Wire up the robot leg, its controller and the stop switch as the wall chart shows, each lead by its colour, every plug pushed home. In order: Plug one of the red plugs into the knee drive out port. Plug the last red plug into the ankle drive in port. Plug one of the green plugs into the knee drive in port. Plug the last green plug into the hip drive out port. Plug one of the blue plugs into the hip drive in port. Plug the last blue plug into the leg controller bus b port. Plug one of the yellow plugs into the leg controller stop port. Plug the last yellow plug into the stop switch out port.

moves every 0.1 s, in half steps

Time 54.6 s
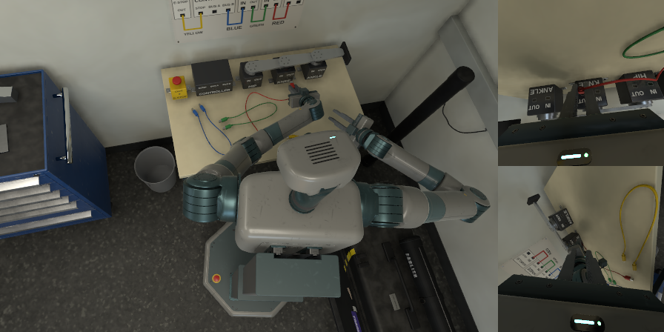C570 R610811423457550575462565435024e702765317 L575841474482560578403500477015e518799371

hold
L497498501
L498498499
hold
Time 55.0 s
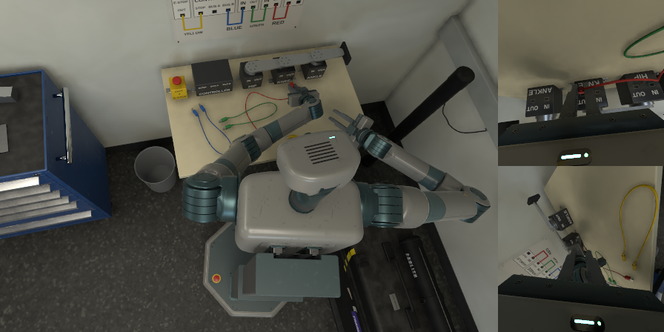C570 R611811423457550575462565435024e702765317 L575842475482560578403500477015e518798373

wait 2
L497496501
L495496504
L495494509
L494496510
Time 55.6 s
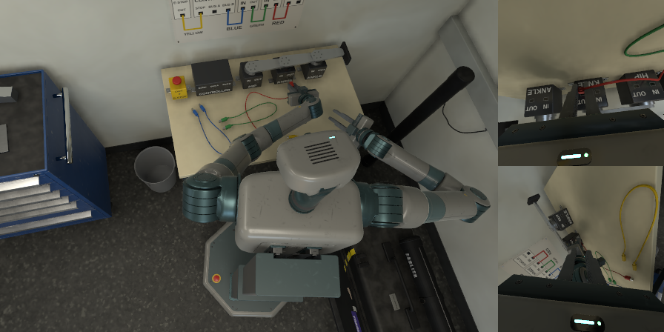C570 R611811423457550575462565435024e702765317 L575842476482560578403500477015e518797373

L495496513
L495496513
L495496513
L493498512
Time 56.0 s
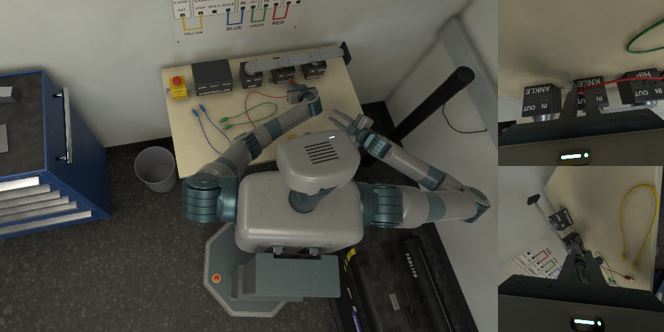C570 R611811423457550575462565435024e702765317 L574841479482560578403500477015e519796374

L495498513
L495496513
L495498513
L494498515
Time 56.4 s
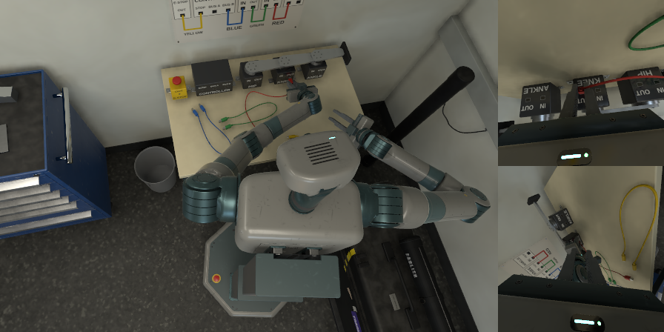C570 R611811423457550575462565435024e702765317 L574841480481560577403500477015e519795375

L493498517
L493498517
L493498521
L492498523
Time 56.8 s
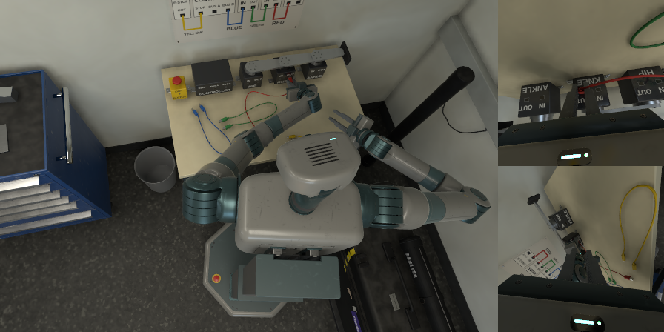C570 R611811423457550575462565435024e702765317 L573841482482561577403500477015e520794376

L492498526
L492498523
L491498529
L497500501500500500500
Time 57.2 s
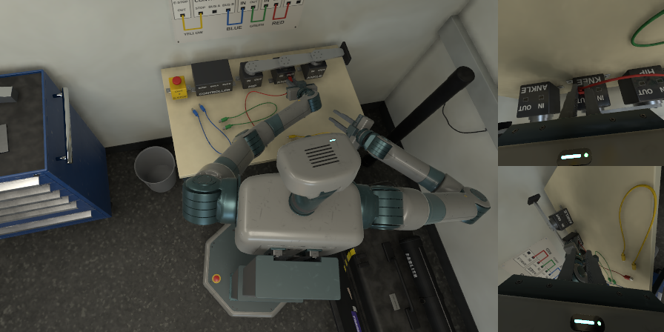C570 R611811423457550575462566435024e702765318 L573841482481561577403500477015e521793377

L497498501
hold
hold
hold
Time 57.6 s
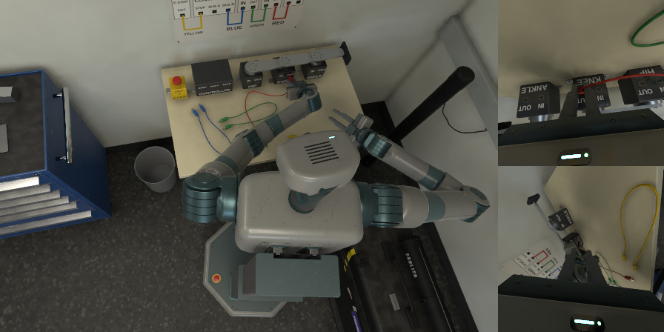C570 R610811424457550575462565435024e702765318 L573841482481561577403500477015e520793376

hold
L499498497
hold
hold
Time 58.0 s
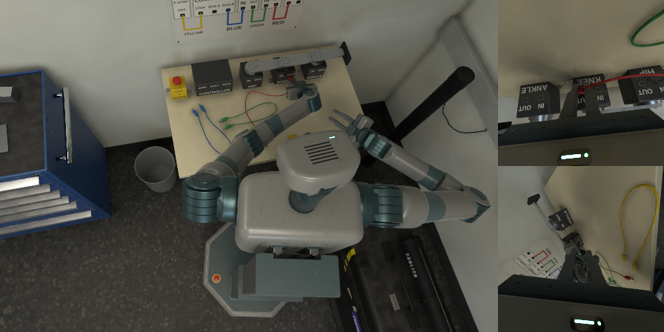C570 R610811424457550575462565435024e702765318 L573841482481561577403499477015e520794376

hold
L499496497500500500513
hold
hold
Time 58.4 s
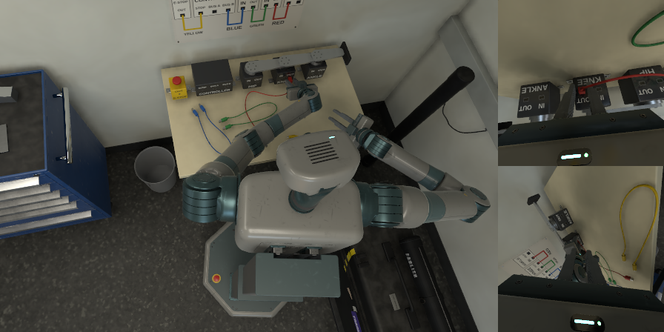C570 R611811423457550575462565435024e702765317 L574841482481561577403499477028e520794376

L497498498
hold
L497492494
L498482487503500499500
L500464468
L500444447
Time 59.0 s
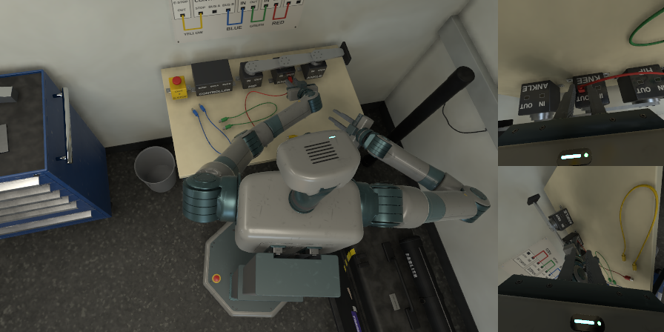C570 R611811423457550575462565435024e702765317 L574839481481561577403500477028e519795375

L494438421500496500500
L481440400498492499500
L465456382496488500500e469546457
L452470372496484500500e466550451
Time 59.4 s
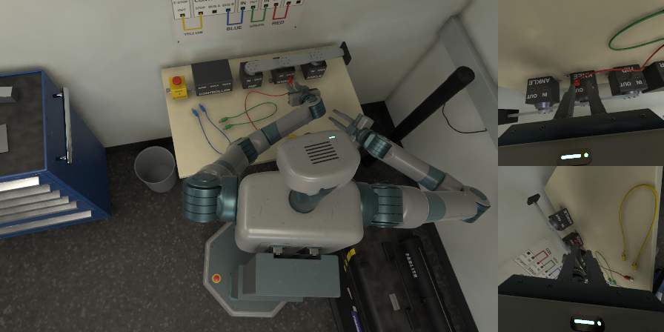C570 R611811423457550575462565435024e703765317 L572831467480561576403500474028e515802370

L442480366494482499500e464552445
L438486362494482499500e468552438
L436488361494480499500e471550438
L437488359494480499497e479548426
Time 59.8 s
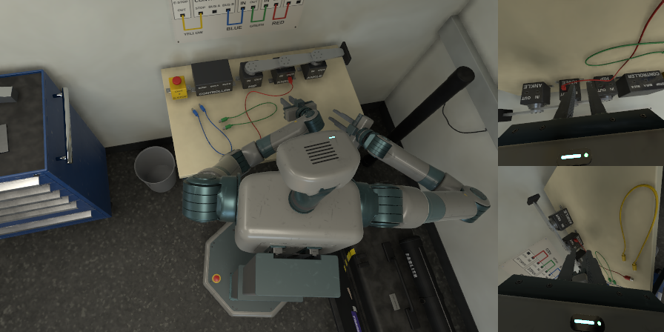C570 R610811423457550575462565435024e702765317 L564828446474564573406500466028e508810361

L436488361494480499500e493552411
L436488361494480499500e496548406
L438494362494480499500
L438502365496482500500e495542394
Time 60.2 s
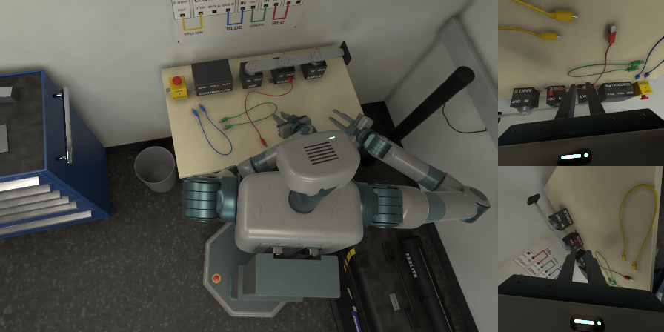C570 R610811423457550575462565435024e702765317 L555826427469566568409501459025e506818347

L442516371496484500500e501544372
L447530383496486500500e506542354
L456534407e508532367
L468532434e506520396
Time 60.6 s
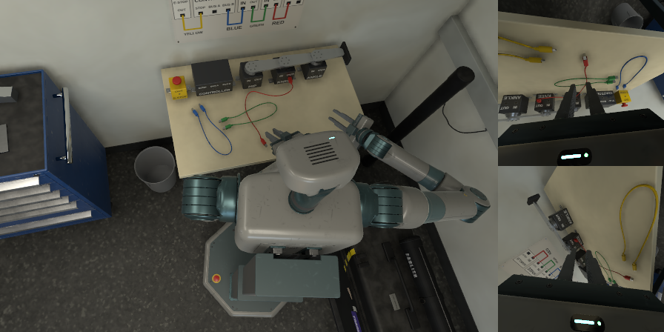C570 R610811423457550575462565435024e702765318 L546830406465569564413500451025e506825326

L480520461e504510436
hold
L494504490
L497500496500498500500
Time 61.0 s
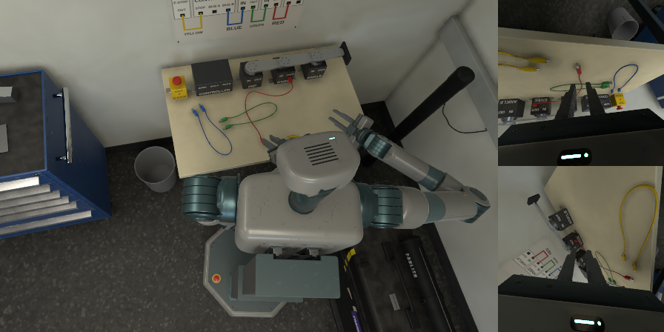C570 R611811423457550575462565435024e702765318 L544833401464569563413500450025e506826318

hold
hold
hold
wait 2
L497500498
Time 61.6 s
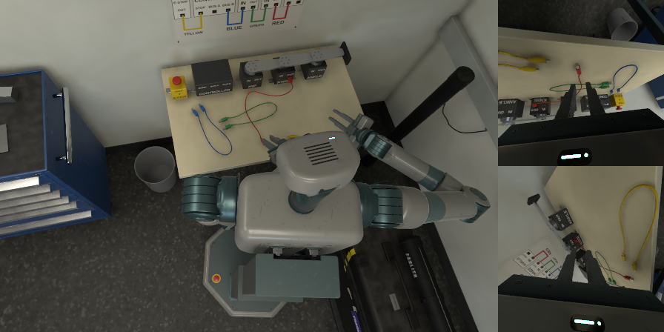C570 R611811423457550575462565435024e702765318 L544833401463569563414500450025e506826318

hold
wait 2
L497510501
L497524501500498500500
L495546504502496501500
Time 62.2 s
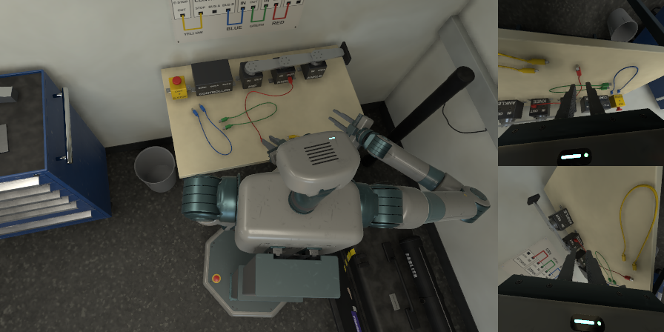C570 R611811423457550575462565435024e702765318 L544835402463569563414500449025e506826317

L497564505e500502472
L495570504500496500500e497502473
L497562501
L498544499501498498500e502502480
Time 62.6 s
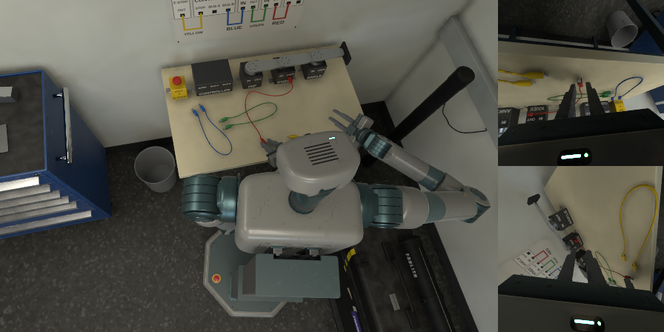C570 R611811423457550575462565435024e702765318 L544845403461568562415499447025e505827313

L498528499e506500481
L498514499e509500484
hold
hold
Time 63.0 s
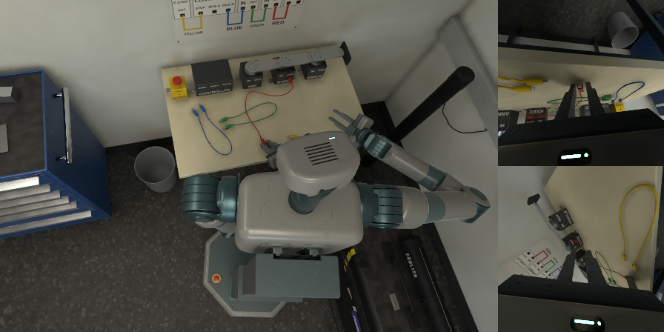C570 R611811423457550575462565435024e702765318 L544848403461568562415500447025e506827311

L498500499500500500475
hold
hold
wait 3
R488500493504498497500 L500488500e499500511
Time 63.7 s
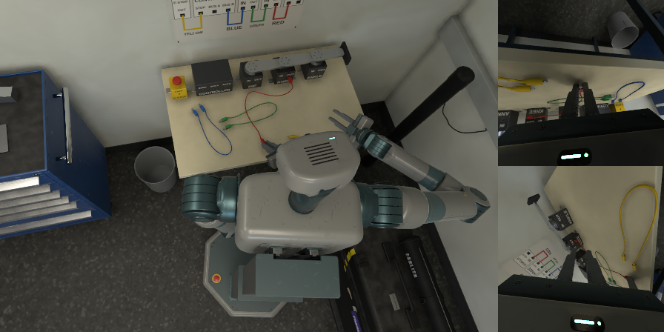C570 R611811423457550575462565435024e702765318 L544848403461568562415500447012e506827311

R474502490509494496500 L503476502500504500500e496498519
R443506479520486493500 L509460509501510498500e500498516
R414510473532480488503 L513450514501522498500e494500515
R387514464541472484500 L520454522502538497500e468504516
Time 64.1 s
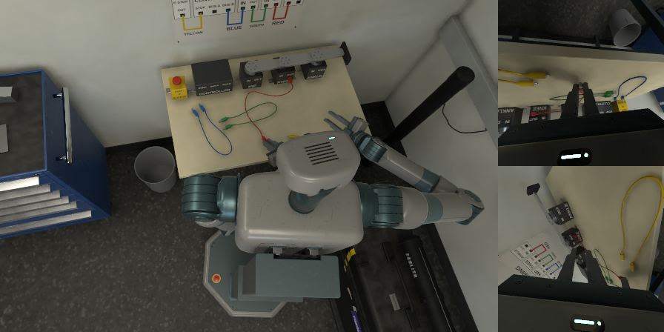C570 R604812421454545577468572438025e700771316 L545843404464568564413500451012e505827313

R371516460548470484503 L525466530502554497500e436508524
R366516461549468486500 L529480535503566495500e407508530
R370518470546470487500 L531490536501574494500e390504541
R390516488535476490500 L532494536502578492500e378498551
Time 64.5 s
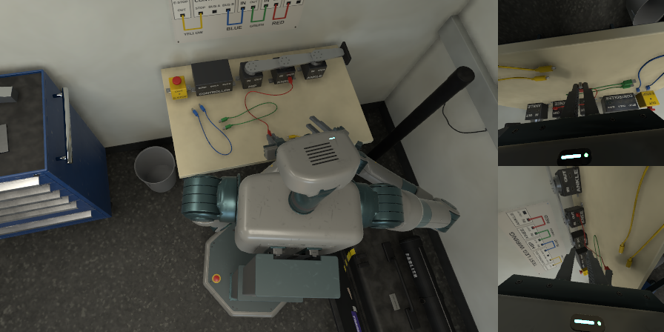C570 R584815416445530578484588455028e689788313 L549839409487568572402502481012e494828317

R411516507525484493500 L532496536499578493500e371490563
R440512517514490496500 L534498537499580493500e368480575
R462508518 L534498537499580493500e368468589
R480504512 L532498536498580492500
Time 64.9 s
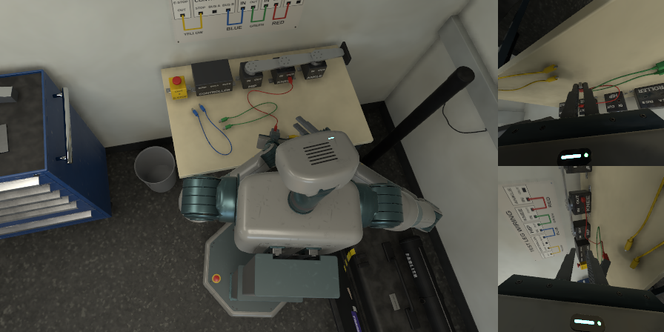C570 R573817418440523577489593464028e681797315 L555839416520568570403505523012e474826327

L533496535498580492500
L530492533496580491500
L526486528493580492500
L515474522490578490500
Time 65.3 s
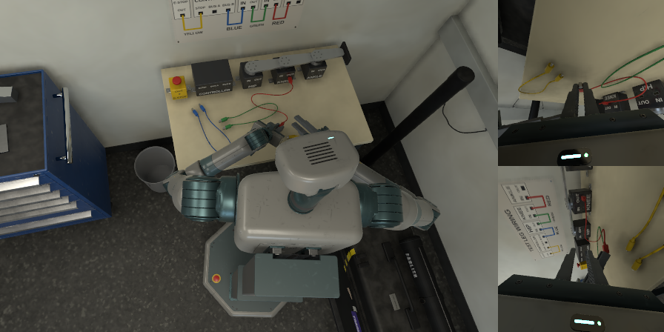C570 R572818418440523576490593464028e680797316 L560839421550568554422509561012e456816344

L506464517488578489500
L500456512484576488500
L497450510484574488500
L497446510481574489500
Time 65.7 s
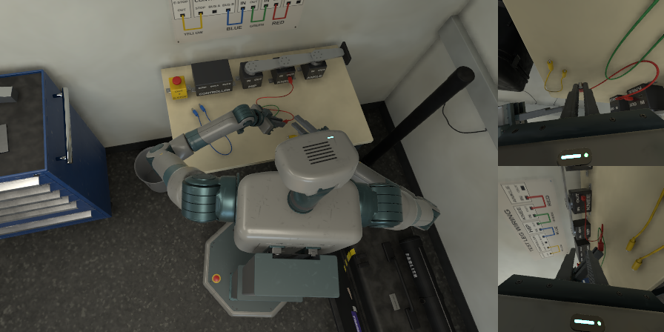C570 R571818418440523576490593464028e680797316 L562834423569568523454518587012e442799364

L497444510480574491500
L497442510481576494500
L501442507480576495500
L500444504480574498500
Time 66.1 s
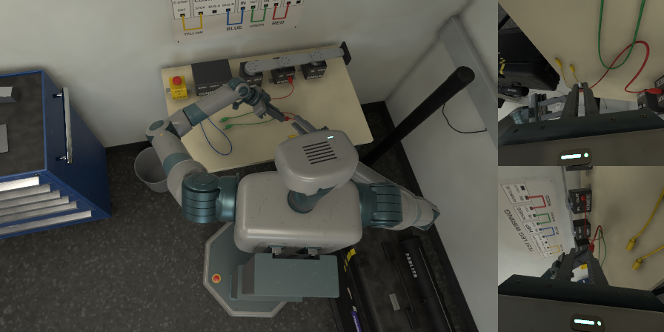C570 R571818418440523576490593464028e680797316 L561826425574566487492529595012e445786380

L501448503482568499500
L500456500487554499500
L500468500490538501500
L499480497495522502500
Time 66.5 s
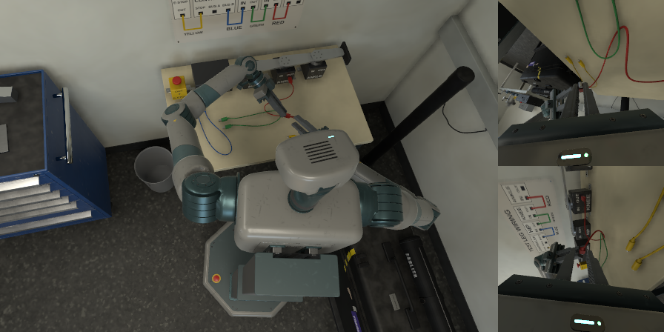C570 R572818419440523576489593464028e680797316 L561820426565563458522537590012e459778392

hold
hold
hold
hold
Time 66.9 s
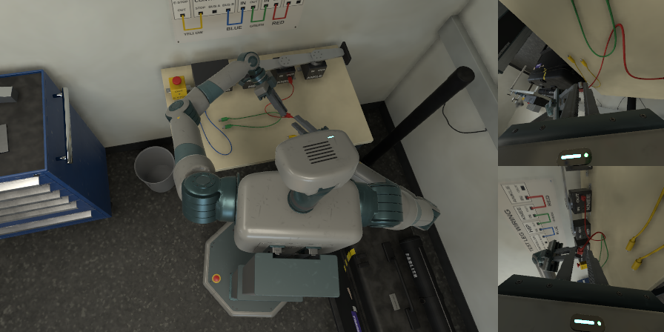C570 R572818418440523576489593464028e680797316 L561819425563563455526538589012e461777393

R494500503502500501500
R490502510
R481506521
R473508531501500503500
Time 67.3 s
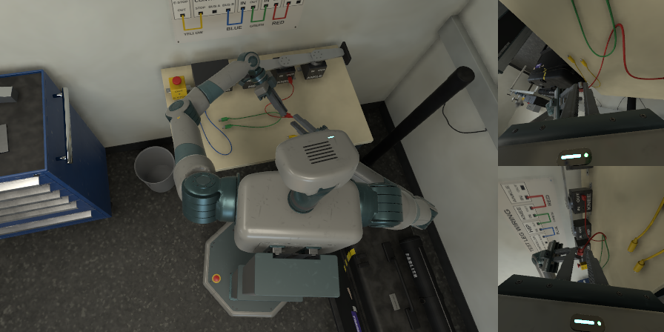C570 R570818420439522576489593464028e679798317 L561819426563563455526538589012e461777393

R471510534
R473508531
R480506523
R485502514
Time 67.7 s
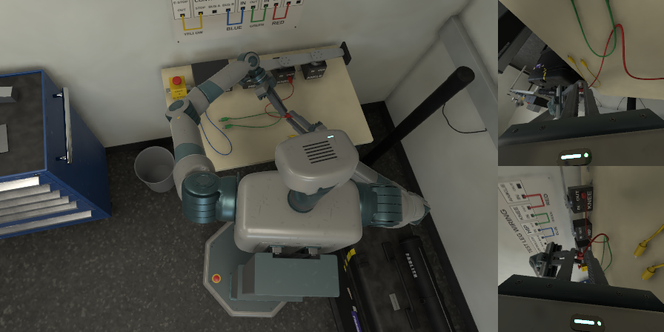C570 R566820426439521576488593464028e675801322 L561819426563563455526538589012e461777393

hold
hold
R498500499
R498498499500498500472
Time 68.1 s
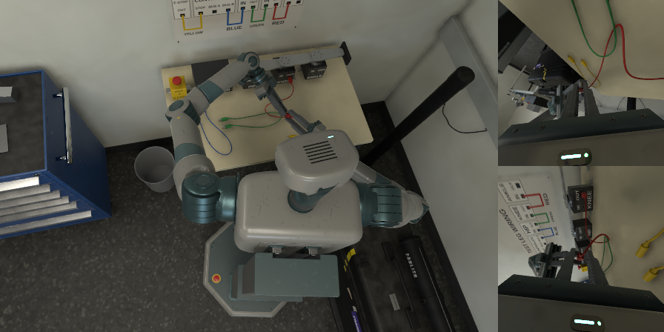C570 R566820426439522576488593464027e674802323 L561819426563563455526538589012e461777393

hold
hold
R499498497
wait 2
L498498499500502500512
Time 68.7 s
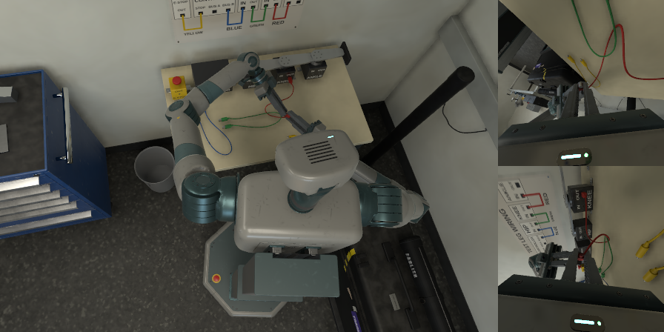C570 R566820426439521576488593464015e674801323 L561819426563563455526538589012e461777393

hold
hold
hold
L494494499
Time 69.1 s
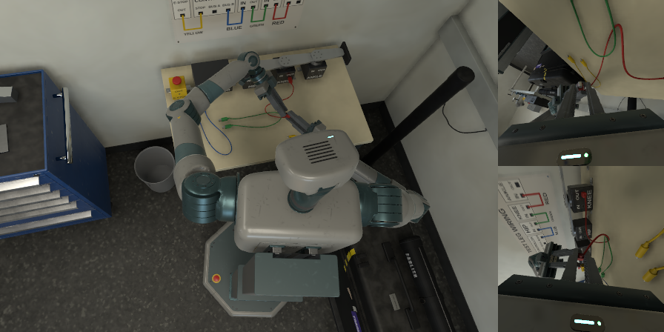C570 R566820426438522576488593464015e674801323 L561819426563563454527538589024e462776393

L488488505
L473476512503498499500
L452466524503494499500
L429466524506486497500
